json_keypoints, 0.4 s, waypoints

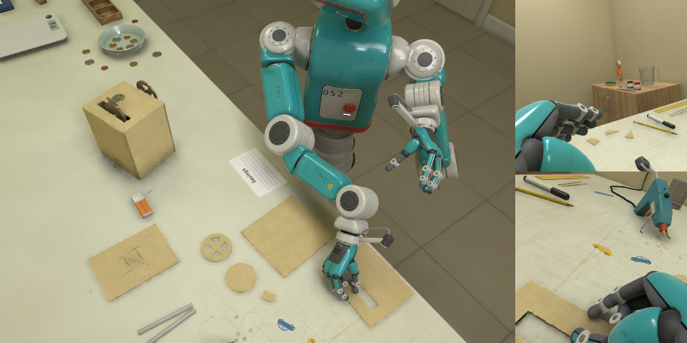R 531 54 10, 43 42 -80, 71 -71 0, 6, tips 11 19 82, 10 41 83, 4 29 47, -6 26 42, -14 26 37. L 396 111 191, 70 -47 -53, -70 -60 -38, 63, tips 10 8 81, 14 -69 82, 3 -70 83, -8 -70 80, -19 -69 68. Camera 876 -46 738, -63 -12 -77, -18 98 0
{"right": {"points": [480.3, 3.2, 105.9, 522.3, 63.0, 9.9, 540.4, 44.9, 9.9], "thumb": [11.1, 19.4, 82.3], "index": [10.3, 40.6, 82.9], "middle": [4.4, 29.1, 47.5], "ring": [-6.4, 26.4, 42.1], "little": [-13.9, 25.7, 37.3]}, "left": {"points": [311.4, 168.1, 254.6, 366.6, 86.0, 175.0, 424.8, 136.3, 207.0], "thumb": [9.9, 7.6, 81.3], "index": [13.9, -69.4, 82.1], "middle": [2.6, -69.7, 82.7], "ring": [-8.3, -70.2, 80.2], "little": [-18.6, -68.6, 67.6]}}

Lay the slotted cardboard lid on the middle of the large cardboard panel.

{"right": {"points": [480.8, 3.1, 109.4, 524.6, 60.9, 13.3, 538.7, 46.8, 13.2], "thumb": [10.6, 30.8, 78.9], "index": [12.1, 29.1, 79.0], "middle": [4.4, 29.2, 44.0], "ring": [-6.4, 26.5, 40.0], "little": [-13.9, 25.7, 35.3]}, "left": {"points": [311.6, 168.2, 254.6, 366.8, 86.2, 174.8, 425.0, 136.4, 207.0]}}
